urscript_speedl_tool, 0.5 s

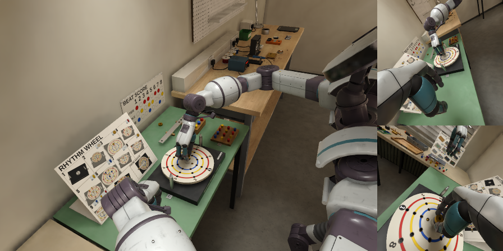R -36 818 870, 1 100 1, -54 2 -84, 17, tips 21 39 153, 34 78 155, 8 75 154. L -145 707 482, -1 100 1, -5 0 -100, 42, tips 22 -27 153, 34 -89 154, 9 -89 154. Base. Camera 923, -2 60 80, 100 4 0

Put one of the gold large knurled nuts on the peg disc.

speedl(in_tool([0.002, -0.001, 0.000, 0.00, 0.00, 1.34]), a=5) # right
rq_move(250) # right
set_thumb([0.000, 0.000, 0.000]) # right
set_index([0.000, 0.000, 0.000]) # right
set_middle([0.000, 0.000, 0.000]) # right
speedl(in_tool([0.000, 0.000, 0.000, 0.00, 0.00, 0.00]), a=5) # left
rq_move(164) # left
set_thumb([0.000, 0.000, 0.000]) # left
set_index([0.000, 0.000, 0.000]) # left
set_middle([0.000, 0.000, 0.000]) # left
set_base([0.000, 0.000, 0.000])
